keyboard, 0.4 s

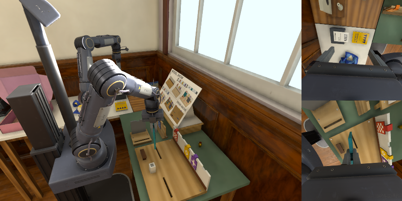R 0 560 666, 4 100 -2, 100 -5 -1, 7. L -286 396 1291, 0 100 0, 31 0 -95, 110. Base. Camera 719, -2 49 87, 100 3 0

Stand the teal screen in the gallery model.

R> d12 f27 s13 q14 x3
